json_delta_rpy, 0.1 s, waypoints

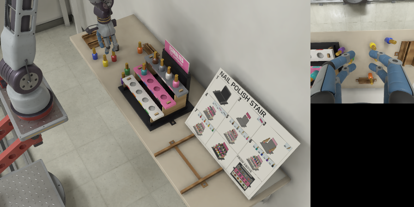R 669 83 156, 0 0 -100, 2 100 0, 32, tips 18 -24 147, 18 24 147, -18 24 146, -18 -24 147. Base. Camera 186 -1072 1215, 35 54 -77, 84 -54 1

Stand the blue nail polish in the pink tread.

{"arm": {"position": {"x": -24.2, "y": 72.5, "z": -22.7}, "rotation": {"roll": 0.4, "pitch": 0.4, "yaw": -0.4}, "thumb": {"thumb_x": 0.0, "thumb_y": -0.3, "thumb_z": -0.1}, "index": {"index_x": 0.0, "index_y": 0.1, "index_z": -0.1}, "middle": {"middle_x": 0.0, "middle_y": 0.1, "middle_z": -0.1}, "ring": {"ring_x": 0.0, "ring_y": -0.1, "ring_z": -0.1}}, "base": {"forward": 0.0, "left": 0.5, "turn_left": 0.0}}
